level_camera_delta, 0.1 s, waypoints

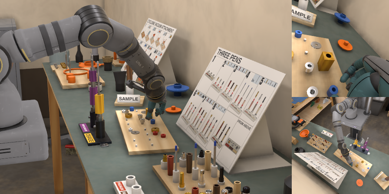R 22 524 1559, -24 96 17, 57 0 82, 15, tips 14 20 91, 14 59 92, 5 36 62. Base. Camera 1339, 0 28 96, 100 1 0

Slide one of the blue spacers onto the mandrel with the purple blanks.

R499519506500500500501t500500500i501500500m500500500 B500500500
